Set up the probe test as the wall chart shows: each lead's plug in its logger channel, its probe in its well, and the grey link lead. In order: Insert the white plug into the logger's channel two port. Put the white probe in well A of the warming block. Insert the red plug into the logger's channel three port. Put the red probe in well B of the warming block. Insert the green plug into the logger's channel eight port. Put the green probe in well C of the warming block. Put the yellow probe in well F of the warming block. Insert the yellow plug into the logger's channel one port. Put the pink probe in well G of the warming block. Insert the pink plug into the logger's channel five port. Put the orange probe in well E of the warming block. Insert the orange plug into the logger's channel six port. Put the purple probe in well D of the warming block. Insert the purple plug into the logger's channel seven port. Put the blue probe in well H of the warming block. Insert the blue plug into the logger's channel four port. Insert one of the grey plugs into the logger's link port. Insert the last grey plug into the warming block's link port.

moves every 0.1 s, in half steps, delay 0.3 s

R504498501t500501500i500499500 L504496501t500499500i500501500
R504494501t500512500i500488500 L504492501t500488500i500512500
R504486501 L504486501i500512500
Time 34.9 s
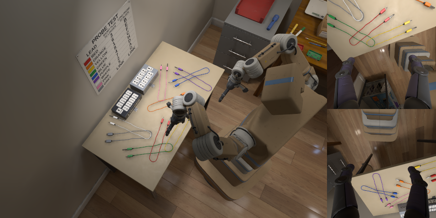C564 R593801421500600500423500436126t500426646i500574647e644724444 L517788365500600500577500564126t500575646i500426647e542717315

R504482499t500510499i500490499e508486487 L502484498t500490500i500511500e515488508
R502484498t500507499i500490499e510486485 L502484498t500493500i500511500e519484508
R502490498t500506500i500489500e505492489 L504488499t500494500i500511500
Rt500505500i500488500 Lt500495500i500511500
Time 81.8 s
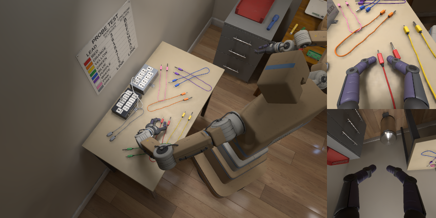C564 R652807505457573553421499438024t500479646i500520647e735745470 L494844394544560567584499446024t500521646i500480647e501763317

hold
Lt500495500i500505500
hold
Lt500495500i500505500
Lt500494500i500505500
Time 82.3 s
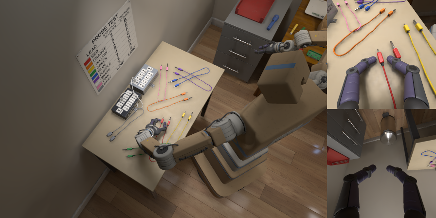C564 R652807505457573553421499438024t500479646i500520647e735745470 L494845393544560567584500445024t500521646i500480647e501764317

Li500505500
Lt500494500i500505500
Lt500498499i500501499
Lt500489495i500514493
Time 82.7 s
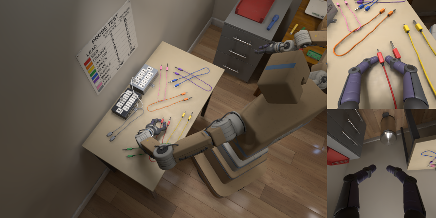C564 R652807505457573553421499438024t500479646i500520647e735745470 L494845393544560567584500445014t500516646i500486647e501764317

Lt500480490i500527485
Lt500475486i500535478
Li500534479
hold
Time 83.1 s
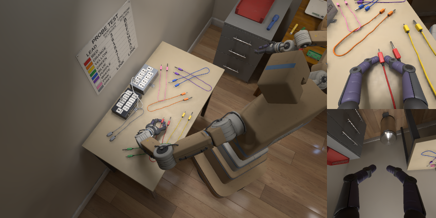C564 R652807505457573553421499438024t500479646i500520647e735745470 L494845394544560567584500445009t500513646i500488646e501764317

Lt500478488
Li500534479
hold
L500488498
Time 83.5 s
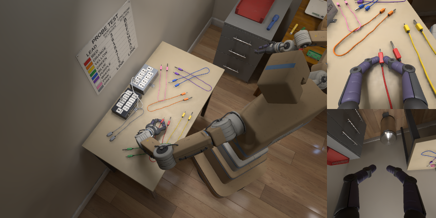C564 R652807505457573553421499438024t500479646i500520647e735745470 L494845394544560567584500446005t500511645i500489646e501764317

L500470500
L491444509501500506500t500480490i500531482
L471422523502502518500t500486494i500523488
L455416535500506532500t500491497i500516493
L446424542498510544500t500491496
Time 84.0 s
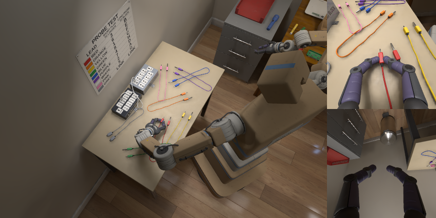C564 R652807505457573553421499438024t500479646i500520647e735745470 L493842394543560567584500446005t500511645i500489646e501762316

L444438541496514548500t500489495i500518492
L449450540494514548500t500486493i500522489
L449458540490518547500t500483492i500525487
L446460544488522549500t500481490i500528484
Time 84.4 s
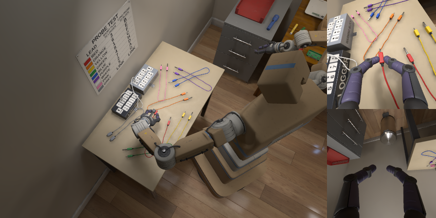C564 R652807505457573553421499438024t500479646i500520647e735745470 L483826401530570565578522442007t500512646i500489646e501758316

L448462544484524548500t500479489i500531481e479508588
L450466542482524546500t500477488i500534479e483484585
L453470540480524546500e490474579
L450472542478526548500e491464584
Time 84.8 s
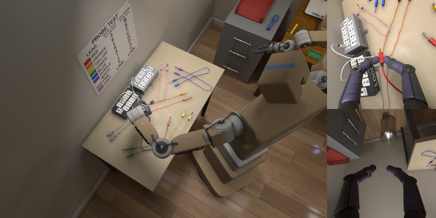C564 R652807505458573553421499438024t500479646i500520647e735745470 L470818410512581558558541430006t500511645i500489646e497763327

L444474545473532553500e497452588
L437474550466536560500e507444600
L433478554461540566500e515448605
L435484552457540565500e523462608
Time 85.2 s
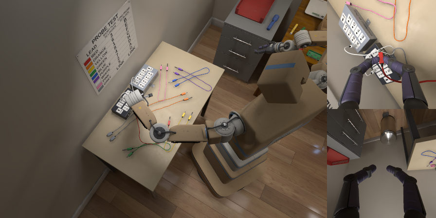C564 R652807505458573553421499438024t500479646i500520647e735744470 L459813419494589545528545415005t500511645i500489646e495758343

L440496547454536563500e531482605
L444508545450534562500
L457528535459526549500
L475550523476516531500
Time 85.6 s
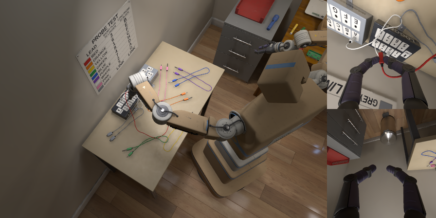C564 R652807505457573553421499438024t500479646i500520647e735744470 L445809429464590526485522403005t500511645i500489646e497748363

L489560509490506515500
L496552499
L500538498t500479489i500531482
L502526498502500502500t500485493i500523489
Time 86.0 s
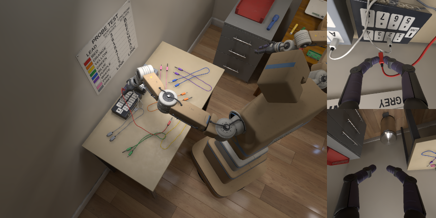C564 R652807505457573553421499438024t500479646i500520647e735744469 L436817435443581512468491406005t500511645i500489646e503751380

L502514498t500490496i500516493
hold
L502500496
hold
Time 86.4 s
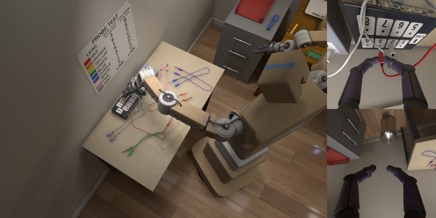C564 R652807505457573553421499438024t500479646i500520647e735744469 L436825435441580512468491406006t500511645i500489646e503756381

hold
hold
hold
hold
L502498496
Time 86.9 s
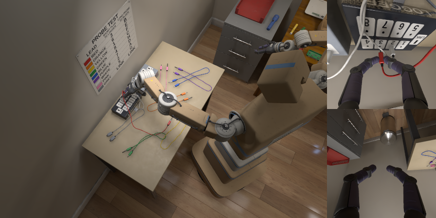C564 R652807505457573553421499438024t500479646i500520647e735744469 L436825435441580512468491406007t500512646i500488646e503756380

L503498494
hold
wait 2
L502500498
L500504498500502500500
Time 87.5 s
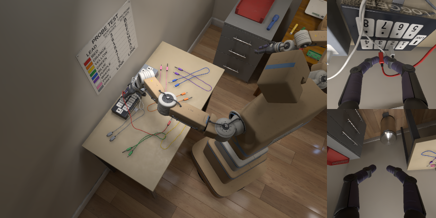C564 R652807505457573553421499438024t500479646i500520647e735744469 L436825435441580512468491406007t500512646i500488646e503756380

L500508498
L502510496
L502510496
L502510496
L502508498
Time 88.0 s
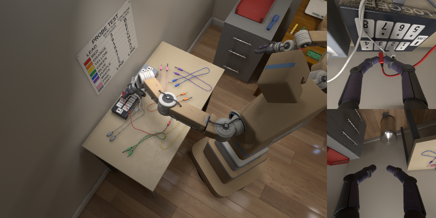C564 R652807505457573553421499438024t500479646i500520647e735744469 L436827435441580513467491406007t500512646i500488646e503757380

Lt500487494i500520490
Lt500484492i500524488
Lt500482491i500527486
Lt500479489i500532482
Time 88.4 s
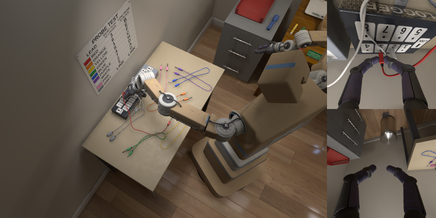C564 R652807505457573553421499438024t500479646i500520647e735744469 L436828435441580513467491406006t500512646i500489646e503758380

L501506496t500477487i500534479
L501512496
L501516494i500534479
L501516496
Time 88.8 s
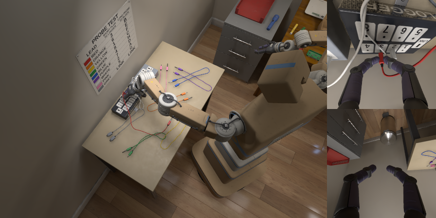C564 R652807505457573553421499438024t500479646i500520647e735744469 L436829435441580513467491406006t500511645i500489646e503759380

L501520496
L501522494
L501522494
hold
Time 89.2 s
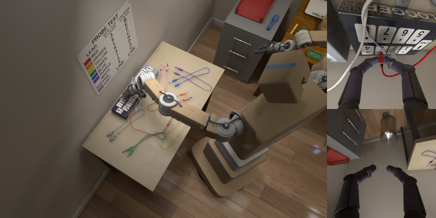C564 R652807505457573553421499438024t500479646i500520647e735744469 L436830436441579513467491406005t500511645i500489646e504760381

hold
hold
hold
L502506496t500479489i500531482
L502498496500500500500t500489495i500519491
